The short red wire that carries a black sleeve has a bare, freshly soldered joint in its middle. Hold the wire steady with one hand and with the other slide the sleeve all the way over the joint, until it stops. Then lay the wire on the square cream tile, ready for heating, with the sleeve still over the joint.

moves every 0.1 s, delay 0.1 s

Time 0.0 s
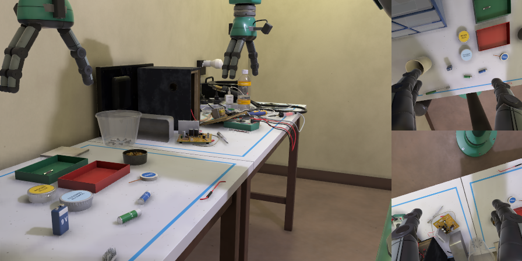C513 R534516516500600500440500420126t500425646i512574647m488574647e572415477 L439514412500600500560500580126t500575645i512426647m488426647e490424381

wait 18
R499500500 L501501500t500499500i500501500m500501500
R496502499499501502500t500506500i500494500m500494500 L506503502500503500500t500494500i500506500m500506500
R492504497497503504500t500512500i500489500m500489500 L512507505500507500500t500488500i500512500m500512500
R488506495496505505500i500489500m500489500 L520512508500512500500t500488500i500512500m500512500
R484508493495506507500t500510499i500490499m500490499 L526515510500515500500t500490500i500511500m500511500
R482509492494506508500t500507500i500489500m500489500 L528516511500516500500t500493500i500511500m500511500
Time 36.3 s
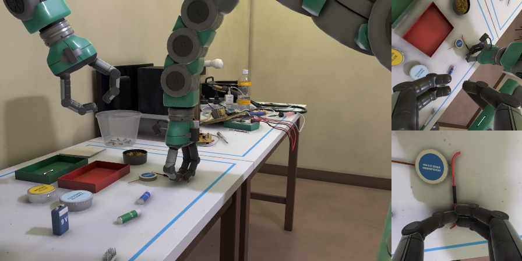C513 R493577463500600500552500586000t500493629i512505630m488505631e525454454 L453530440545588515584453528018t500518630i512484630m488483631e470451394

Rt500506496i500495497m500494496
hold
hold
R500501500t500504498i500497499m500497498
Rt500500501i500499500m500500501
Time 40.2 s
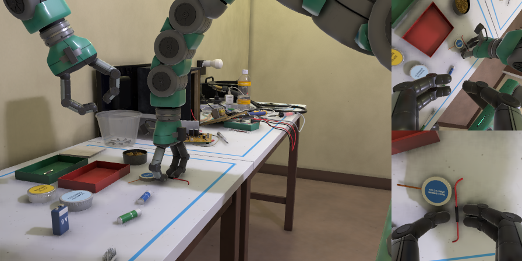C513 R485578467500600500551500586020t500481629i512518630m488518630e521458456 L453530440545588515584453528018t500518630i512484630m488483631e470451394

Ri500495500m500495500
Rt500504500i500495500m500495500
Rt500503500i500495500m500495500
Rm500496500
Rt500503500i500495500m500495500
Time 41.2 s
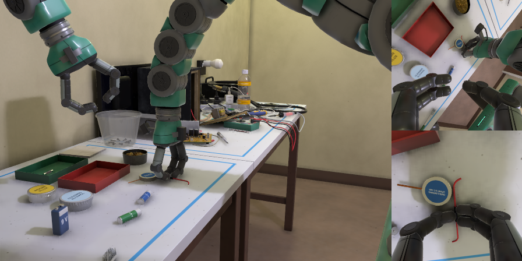C513 R485578467500600500551500586000t500490630i512507631m488507631e521457456 L453530440545588515584453528018t500518630i512484630m488483631e470451394

hold
Rt500504499i500497499m500497499
Rt500504499
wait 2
R500498500
R500494500
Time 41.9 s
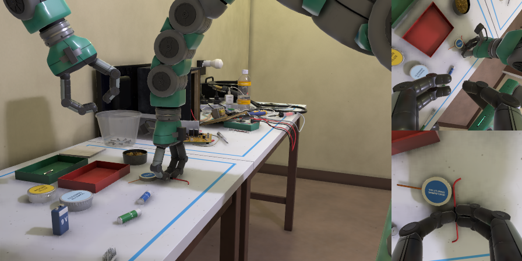C513 R485578467500600500551500586000t500490629i512506630m488507630e521457456 L453530440545588515584453528018t500518630i512484630m488483631e470451394

R499487501
R498480503501499500500
R493471507502497500500t500505497i500496498m500496498
R487466510503494500500
R480472515505489500500t500506496i500495497
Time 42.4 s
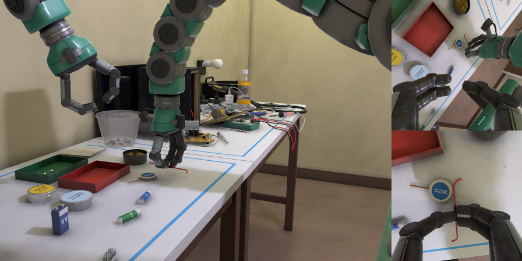C513 R483567469499600502548499588000t500490630i512506631m488506631e524449455 L453530440545588515584453528018t500518630i512484630m488483631e470451394

R473483520507485500500m500495497
R472493521508483500500
R471497521508482501500t500507496i500494497m500494497
R471499520508483502500
R471499520509483502500t500508495i500493496m500494496
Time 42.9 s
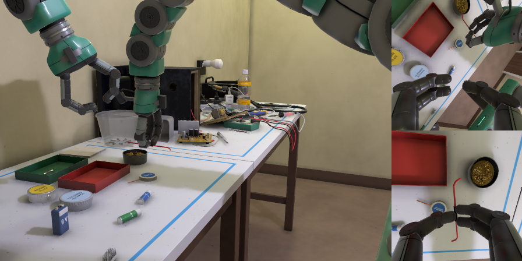C513 R468560480497599514520487597000t500490630i512506631m488506631e517453454 L453530440545588515584453528018t500518630i512484630m488483631e470451394

R472499520509482502500
R472500521509482502500
R471499521509483502500
R471499521509483502500
R472500521508482502500
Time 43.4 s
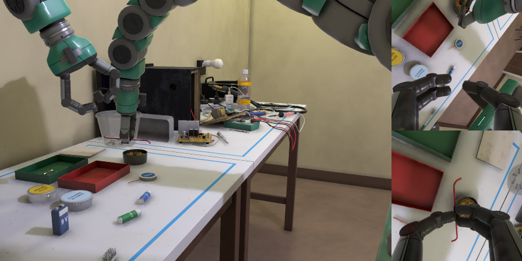C513 R453559492489596527489472595000t500490630i512506631m488506631e510460455 L453530440545588515584453528018t500518630i512484630m488483631e470451394

R472499521508482503500
R472498521509482503500
R472499521509482502500
R472500521509482502500
R472501522508483502500
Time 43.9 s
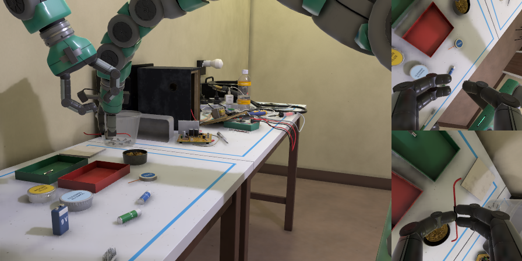C513 R437558503477591535460458582000t500490630i512506631m488506631e506468460 L453530440545588515584453528018t500518630i512484630m488483631e470451394

R470503526508483502500
R467506528508484502500
R472513527505489502500
R477515525503495502500
R482513519502498502500
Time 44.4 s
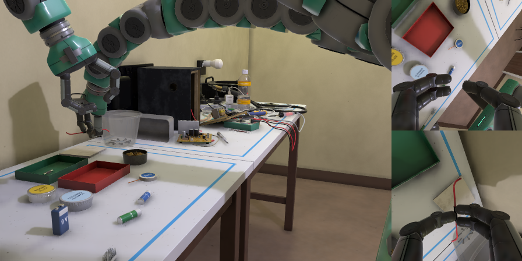C513 R421562517467587537442450564000t500490630i512506631m488506631e500487469 L453530440545588515584453528018t500518630i512484630m488483631e470451394

R489512513
R494506508
hold
hold
hold
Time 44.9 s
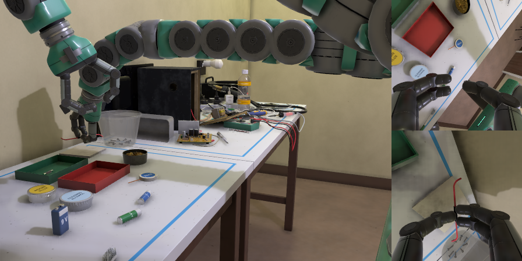C513 R417566522465586538441449563000t500490630i512506631m488506631e499495472 L453530440545588515584453528018t500518630i512484630m488483631e470451394

hold
hold
hold
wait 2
R500503500
R501507500
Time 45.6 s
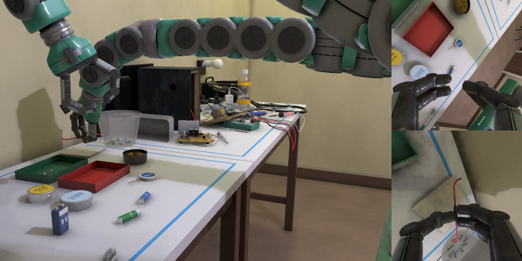C513 R417566522465586538442448563000t500490630i512506631m488506631e499495472 L453530440545588515584453528018t500518630i512484630m488483631e470451394

R501511500
R501512499
R501511499
R501508500
R501506500
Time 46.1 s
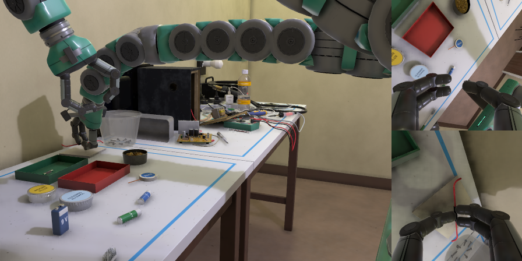C513 R417571522465586538442448563000t500490630i512506631m488506631e498497472 L453530440545588515584453528018t500518630i512484630m488483631e470451394

R501504500
hold
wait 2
R500501500t500504498i500496498m500497499
Rt500500501i500499500m500499500
R500501500t500499500i500501500m500501500
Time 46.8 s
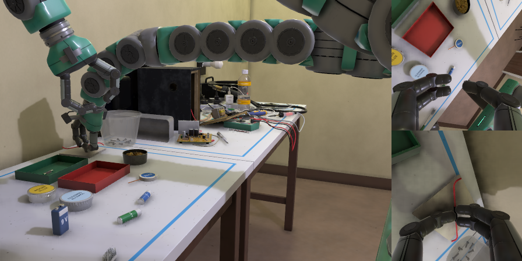C513 R417572522465586538442448563000t500490630i512506631m488506631e498498472 L453530440545588515584453528018t500518630i512484630m488483631e470451394

Rt500498500i500502500m500502500
Rt500497500i500503500m500503500
Rt500495500i500507500m500507500
Rt500489501i500512500m500511500
Rt500487501m500511500
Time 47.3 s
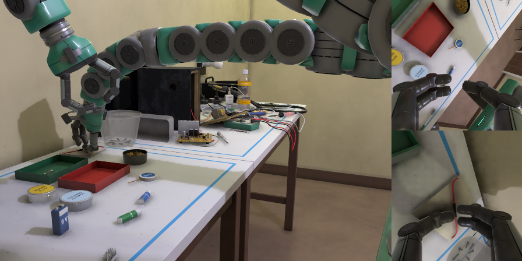C513 R417572522465586538442448563007t500487630i512510631m488511631e498498472 L453530440545588515584453528018t500518630i512484630m488483631e470451394

R500499499t500487501
R501497499t500489501
R502491498
R504484497t500496500
R507475493t500504499
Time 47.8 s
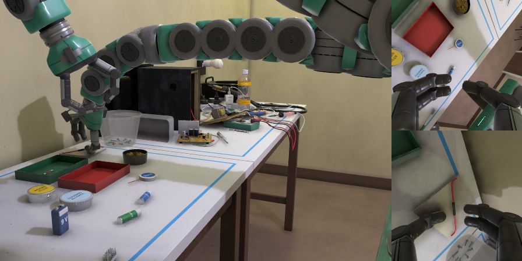C513 R418569521465586538442448563031t500472631i512519631m488520631e499493471 L453530440545588515584453528018t500518630i512484630m488483631e470451394

R510468489t500507499
R512466486
R514469485
R512472486
R510478488
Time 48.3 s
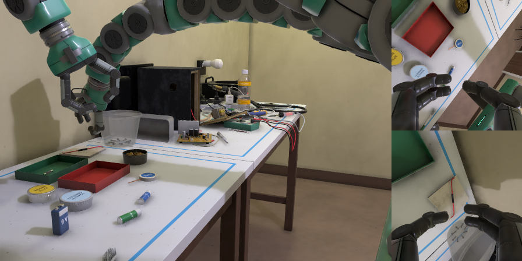C513 R424553514464585538442448562024t500478629i512520631m488520631e505471465 L453530440545588515583453528018t500518630i512484630m488483631e470451394

R506482492
R504490495
R502495497
hold
hold
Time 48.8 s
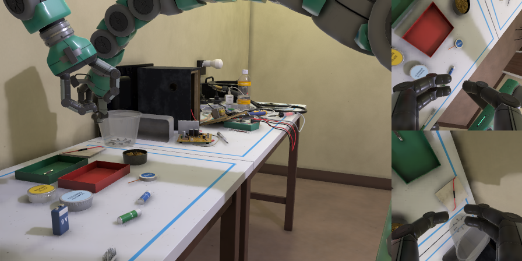C513 R427546511465586538442448563024t500479629i512520631m488520631e507466463 L453530440545588515584453528018t500518630i512484630m488483631e470451394

hold
hold
hold
hold
hold
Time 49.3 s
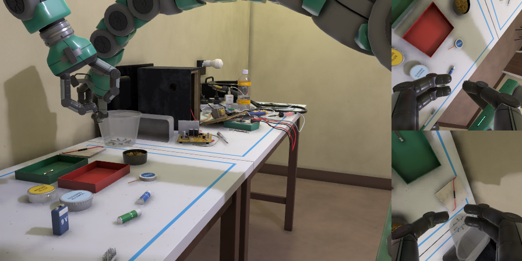C513 R427546511465586538442448563024t500479629i512520631m488520631e507466463 L453530440545588515584453528018t500518630i512484630m488483631e470451394

hold
hold
hold
hold
hold
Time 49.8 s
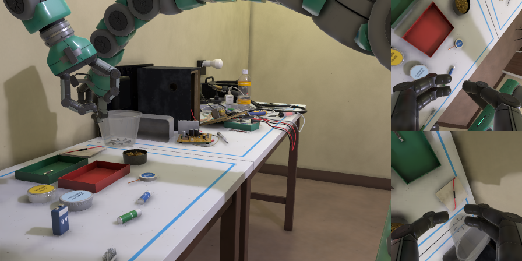C513 R427546511465586538442448563024t500479629i512520631m488520631e507466463 L453530440545588515584453528018t500518630i512484630m488483631e470451394

hold
hold
hold
hold
hold
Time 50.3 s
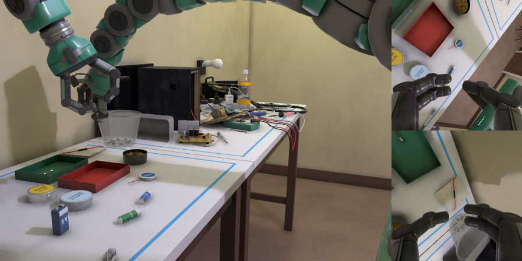C513 R427546511465586538442448563024t500479629i512520631m488520631e507466463 L453530440545588515584453528018t500518630i512484630m488483631e470451394

done
